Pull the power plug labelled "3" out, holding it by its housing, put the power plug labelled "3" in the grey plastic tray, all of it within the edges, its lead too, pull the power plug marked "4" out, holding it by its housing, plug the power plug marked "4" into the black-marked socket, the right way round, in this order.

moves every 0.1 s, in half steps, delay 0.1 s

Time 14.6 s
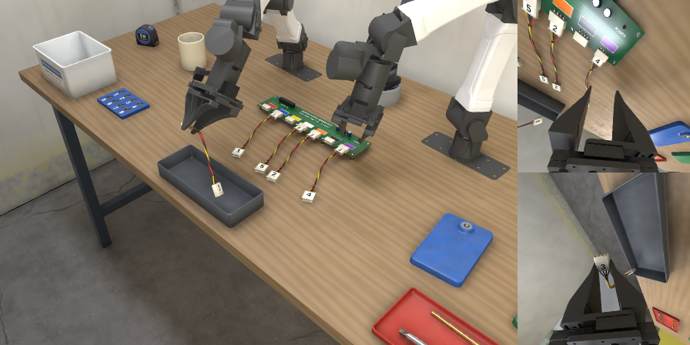C539 R457648466458575449567563538021 L548665480480598494591516461040

R495504493497498500500 L496502507496510496497
hold
hold
hold
hold
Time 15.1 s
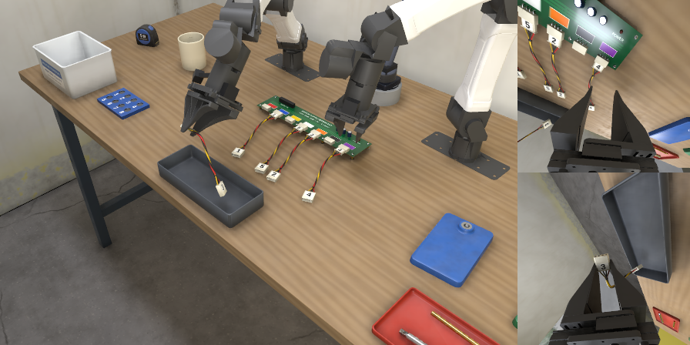C539 R457649466458575449567564538021 L548666481482598493588513455037

hold
hold
hold
hold
R490526505509498502500 L492486509497516494500
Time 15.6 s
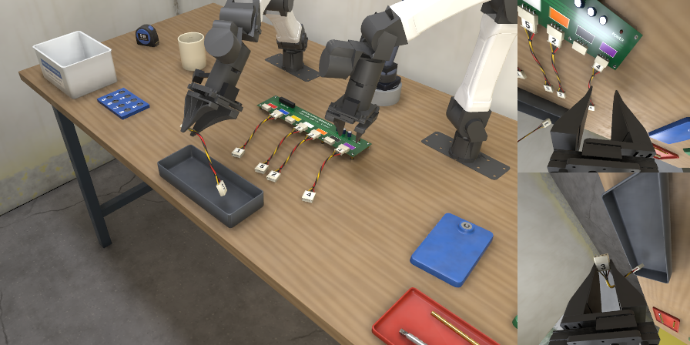C539 R457649466458575449567564538021 L548666481482598493588513455037

R482552511517498502500 L488478519493528490500
R475580518525496499500 L484486526491536489500
R473594524528496496500 L487508526490538488500
R470594527527496495500 L490532523491536486500
R468586525522496493500 L491544519493530490500
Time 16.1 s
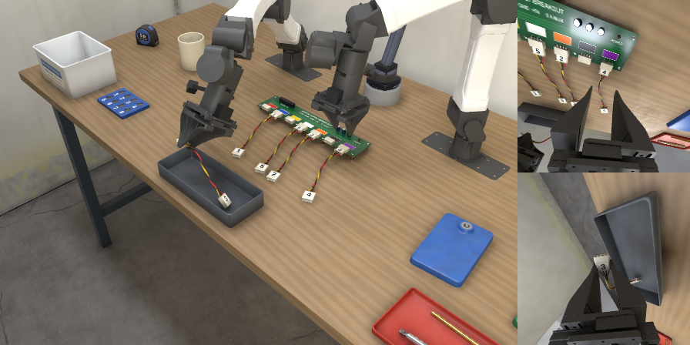C539 R453662469460582459566557549021 L545665486488599492575504434037

R473578521517498494500 L492534512494520495500
R481570515512498492500
R489560509
R496552504
R497540503504500498500
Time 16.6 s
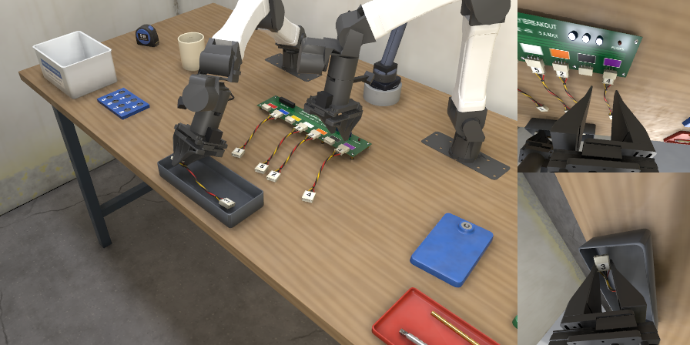C539 R448676472464587467568549555021 L544669488490599490568500427037

hold
hold
hold
R499512501501500499511 L501524493504498496500
L502538486507494493500
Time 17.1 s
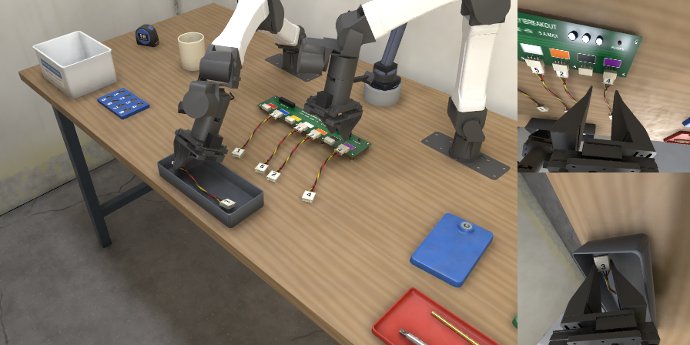C539 R448678473464588468568548555026 L544669488490599490568500427037

L505546486508494491500
R499506501 L505544486507496493500
R506470503499500501500 L502540489
R514428505497500503500 L501532493503498497500
R518390519 L503522497
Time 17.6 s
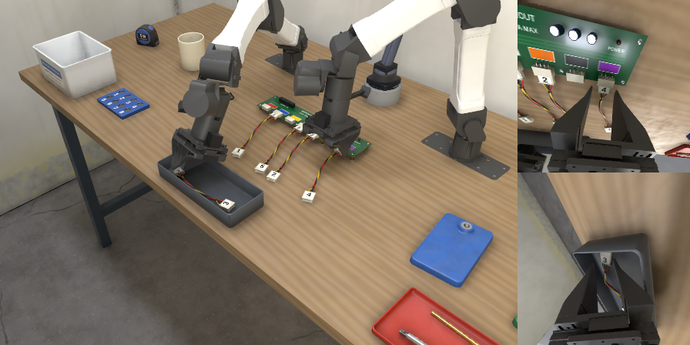C539 R449677473464588468568548556032 L544678485494600495571500429037

R520370529494500503504
R519380550
R518410569
R521450574501498499500
R514480559
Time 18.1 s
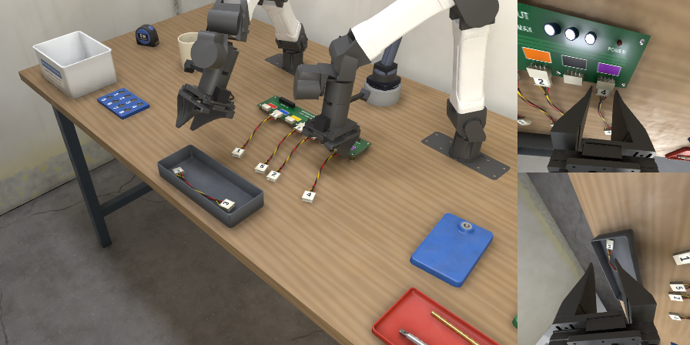C539 R453653484462586465567551554036 L544680485494600495571500430037

R506496538
hold
R502486513500500500500
hold
hold
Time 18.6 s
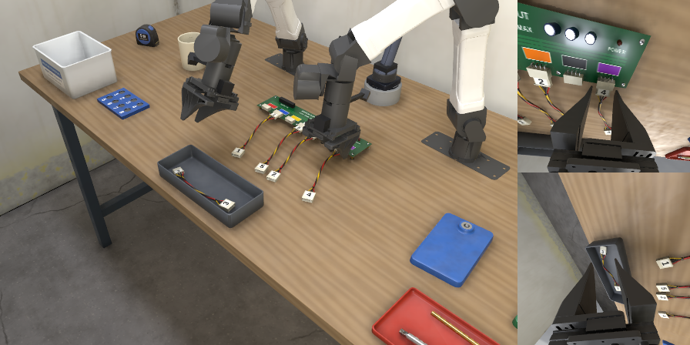C539 R455655490464588468568548556036 L544680485494600495571500430037

L503508500501500499463
R494472497
hold
hold
L501506496501498499500
L484502482495488506500
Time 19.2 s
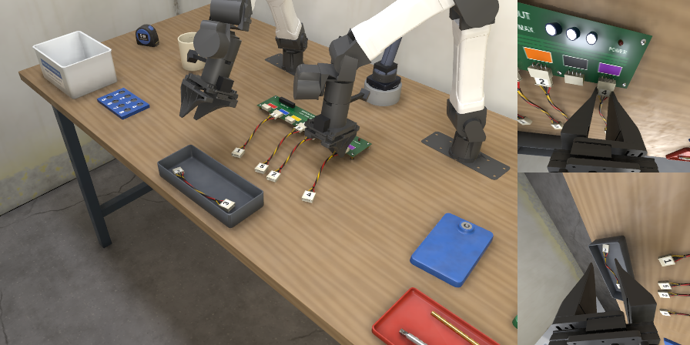C539 R455655491464588468568548556036 L544680485494600495571501430021

L462498468486480515500
L430488455480486528500
L399476445473498541500
L367464426467504554500
L339450406456504566500
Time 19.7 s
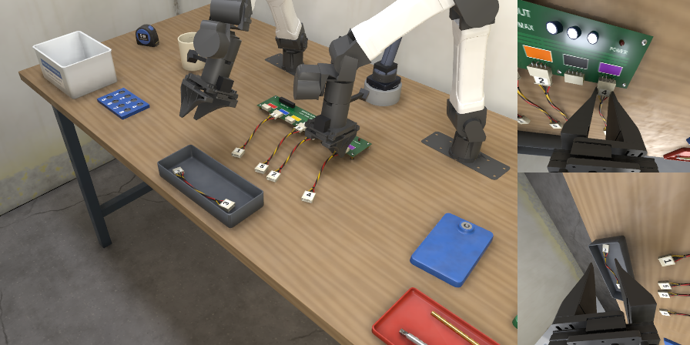C539 R455655491464588468568548556036 L543680485493600495571501429021

L324436387451488574500
L313422366447470584500
L304412352444456590500
L295406344442452596500
L287406350439466596500
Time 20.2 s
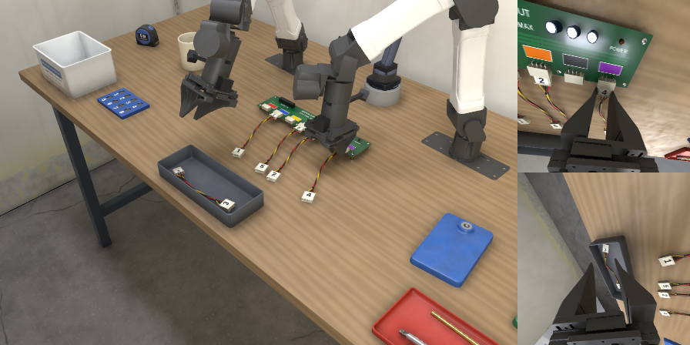C539 R455655491464588468568548556036 L542680485492600494574502432021

L280408355437484595500
L279408356436494593500
L280408355435494595500
L287406347435478595500
L298406344439462593500
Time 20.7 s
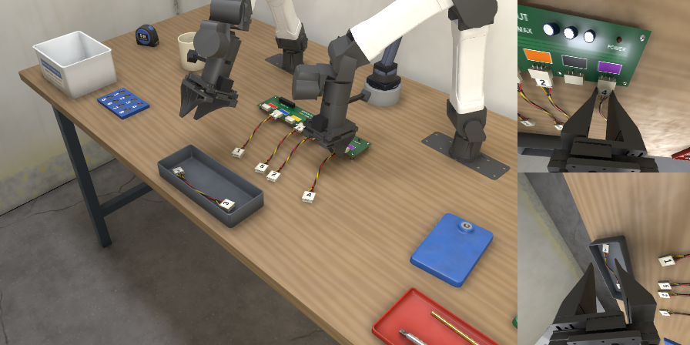C539 R455655491464588468568548556036 L542680485491600496568503427021

L322420360445456583500
L342436379452462573500
L346446393455478567500
L345452406456494566500
L345454409457496564500
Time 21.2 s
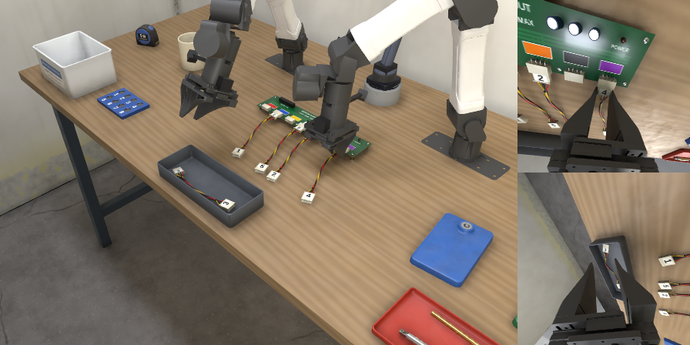C539 R455655491464588468568548556036 L542680484493600495574502432021

hold
hold
L330444392451494571500
L321436381445498574500
L332438381449488573500
L345440385455474570500
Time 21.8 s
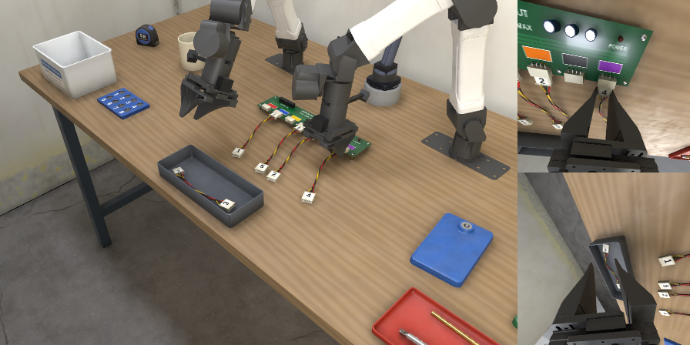C539 R455655491464588468568548556036 L542680485492600495569502428021

L357446390459464565500
L367452399460466561500
L372458415463484555500
L380466436468504549500
L428478469481518526500
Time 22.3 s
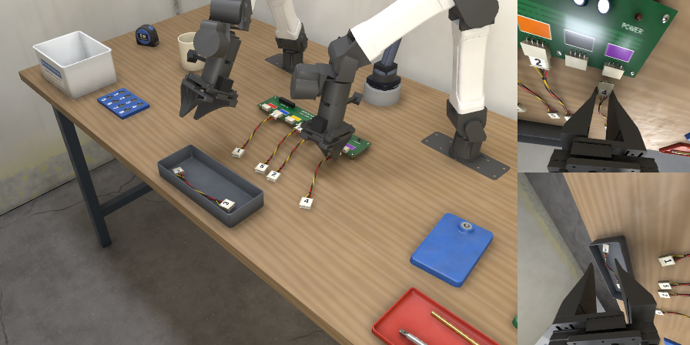C539 R455655491464588468568548556036 L535678479484598487576504435021

L475496488488518508500
L502502489493502499500
L515502487497486497500
L521504495501478496500
L521504501504480496500
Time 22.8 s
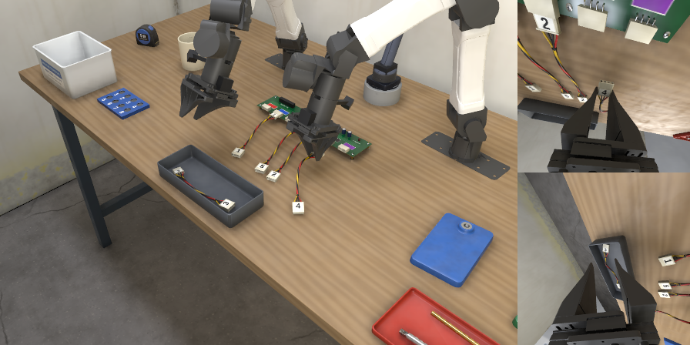C539 R454655491464588468568548556036 L529676476475595482573507432021

L510502507504496496500
L502504510503514497500
L500504511501524496500
L503506508500524494500
L509502502501506496500
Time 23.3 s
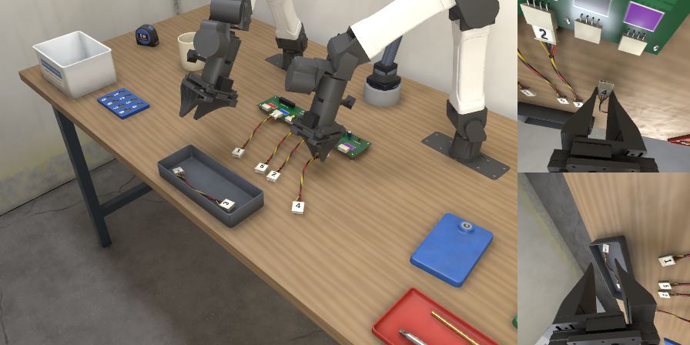C539 R455655491464588468568548556036 L531677478477596485571506430021

L514498497503486497500
L511498497501478499500
L508498497503478500500
L499498501501496501500
L490500505500514500500
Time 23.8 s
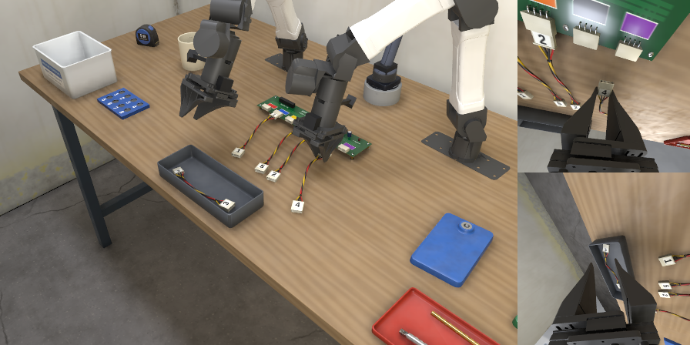C539 R454655491464588468568548556036 L533678478481597485576505435021

L489500503499522501500
L489500503499522501500
L490500505500516500500
L490500505500508500500
hold
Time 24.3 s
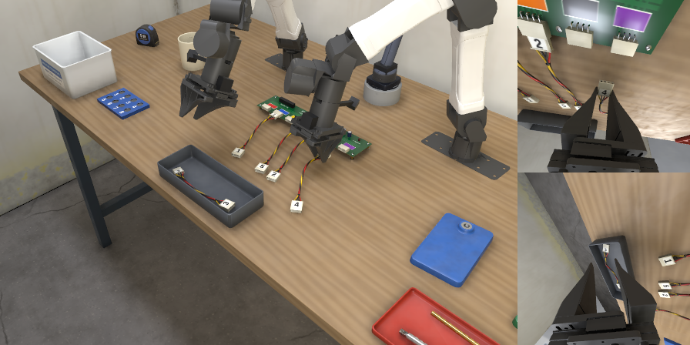C539 R454655491464588468568548556036 L532678478479597487567504426021

hold
hold
L494502519503504494500
L492504536507504487500
L492504547508506483500
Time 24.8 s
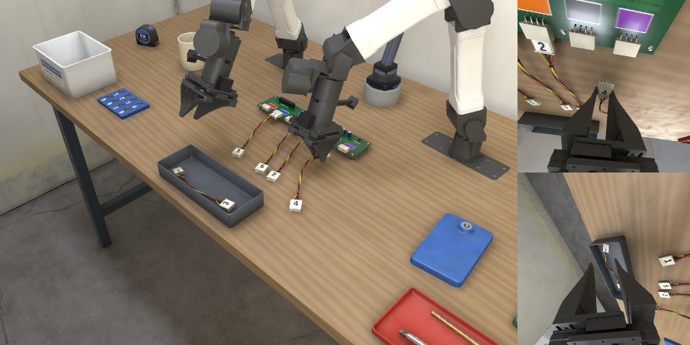C539 R454655491464588468568548556036 L531678480481598488566503425021

L495506547508506483500
L500506538509504487500
L505508529509500490500
L505506518507500493500
hold
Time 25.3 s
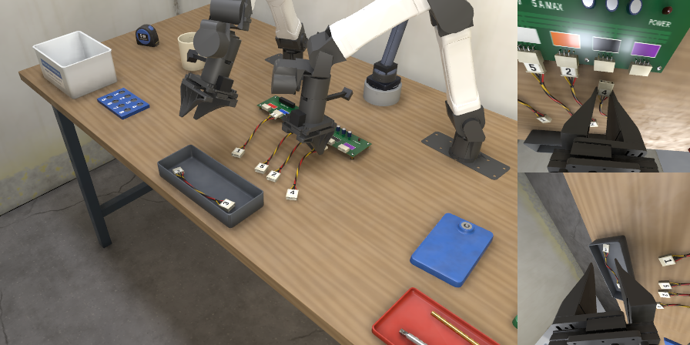C539 R454655491464588468568548556036 L532679488493600494564500423021

hold
hold
L502500513503500503500
L506498520
L512498519
L513494518
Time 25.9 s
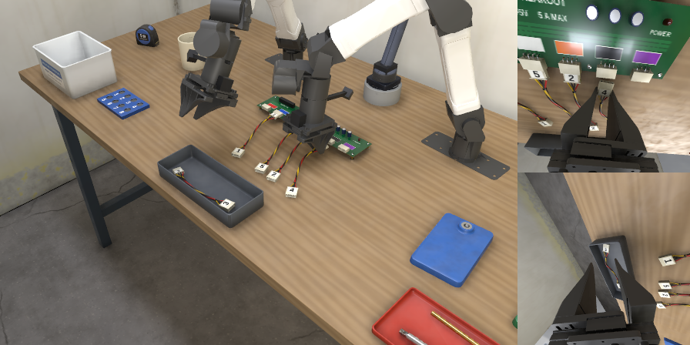C539 R454655491464588468568548556036 L533680490493600495564501423021

L522490520506502497500
L531490523507502493500
L529492521507502490500
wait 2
L520500529508502491500
L514504538511502491500
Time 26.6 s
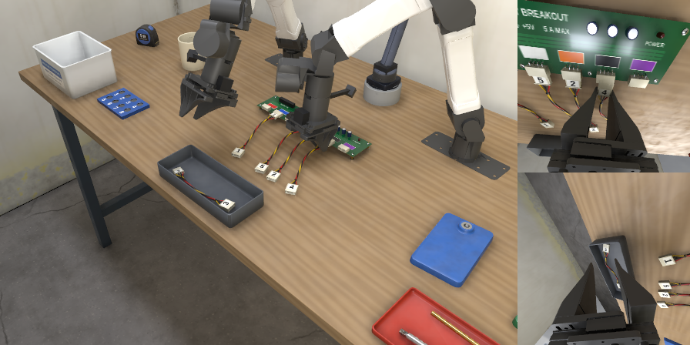C539 R454655491464588468568548556036 L535679492494600496564501423021

L519504539512498487500
L520502540514492488500
L519502542
hold
hold
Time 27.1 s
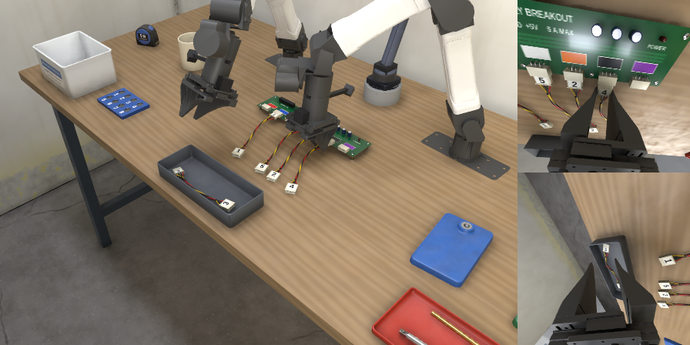C539 R454655491464588468568548556036 L535679492495600495566500425021

L549498545516496480500
L581496550518494468500
L612492565525496455500
L641486583533502441500
L671478600541504426500
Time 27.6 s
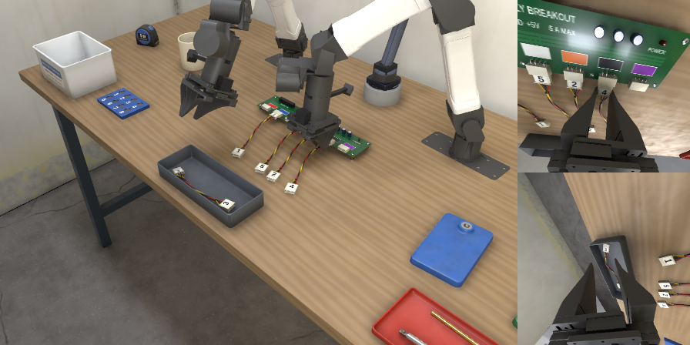C539 R454655491464588468568548556036 L536679492496600495569499428021

L700466616547504413500
L729452632555502399500
L755438645562500386500
L771426652563492373500
L783416657564486366500
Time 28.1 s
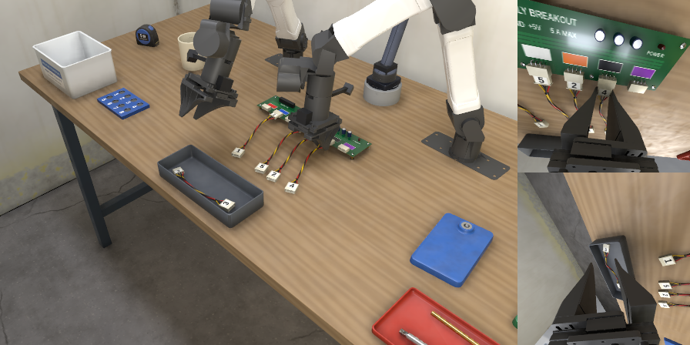C539 R454655491464588468568548556036 L538680493499600495570497428021

L780416662569494365500
L772420666575508371500
L767420664577514372500
L767420664577512372500
L773416659572500371500
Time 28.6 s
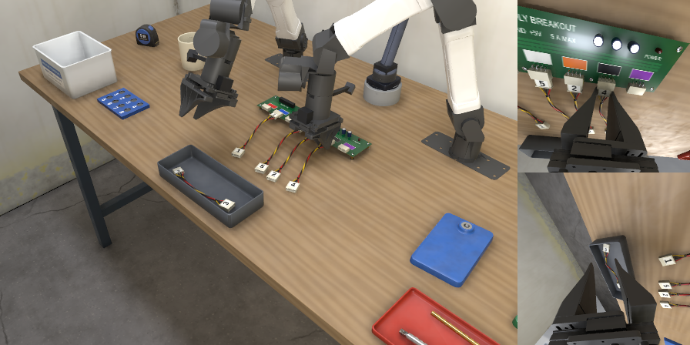C539 R454655491464588468568548556036 L539680493500600494567496426021

L777414654568488367500
L780412654564480366500
L780414657564478366500
L776416661571490367500
L767422662575502371500
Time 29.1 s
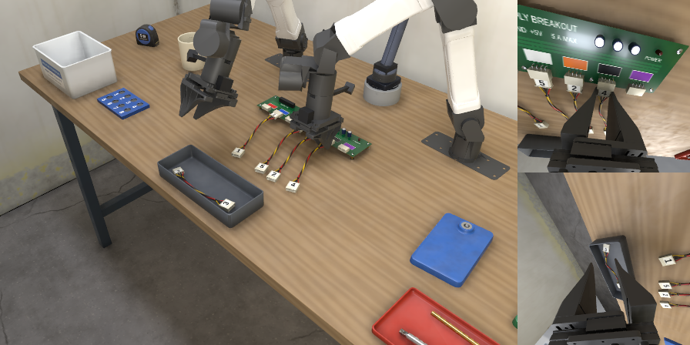C539 R454655491464588468568548556036 L540680493500600493571495429021

L744436651570506382500
L721450638564506395500
L699460623557508408500
L679472607549510423500
L651480593543510436500
L622488577533510449500
L592492560527508462500
L560496544519506477500
L529496524511504488500
L500494506503502503500
L478492491498500511500
L465490482492498517500
L477492492495500512500
L493494502499502504500
L496494502500502503500
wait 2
L494494500499502504517
hold
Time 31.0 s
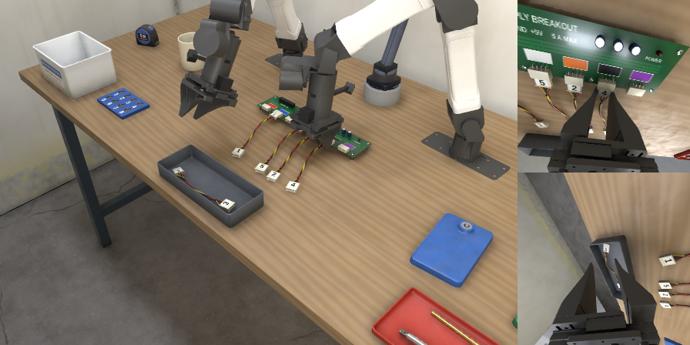C539 R454654491464588468568548556036 L536680493495600494571499429021

L496494502
hold
L499482501
L502462504500500503500
L503440508500500503511
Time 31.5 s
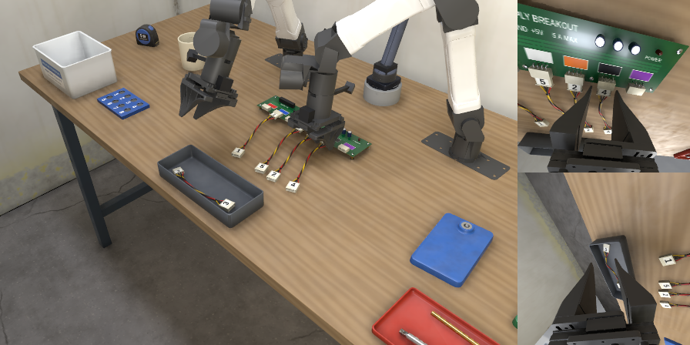C539 R454654491464588468568548556036 L537678493494600494571499429038

L503426511
L506416514500500503527
L512410519500500503500
L513418518500500503508
L512434514
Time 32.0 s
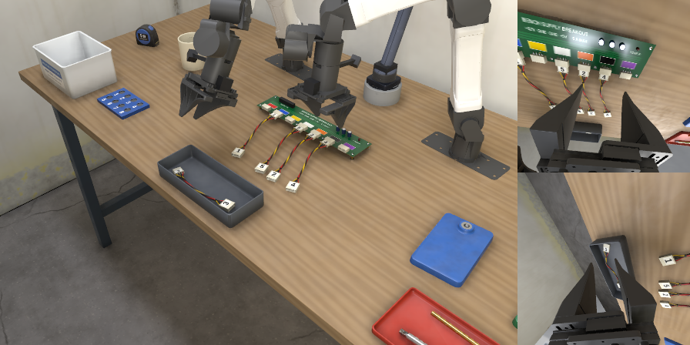C539 R454654491464588468568548556036 L539661496494600494571500429075

L507454510
hold
hold
hold
hold
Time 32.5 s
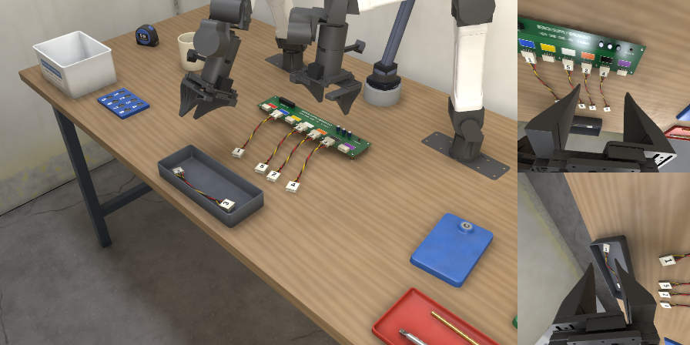C539 R454654491464588468568548556036 L541655498495600494571499429075

hold
hold
hold
hold
hold
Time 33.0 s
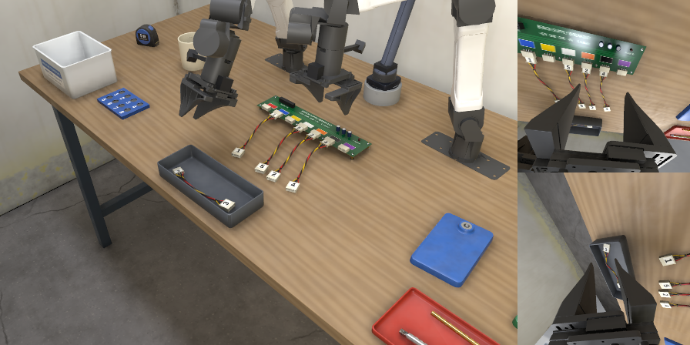C539 R454654491464588468568548556036 L541655498495600494571499429075

done
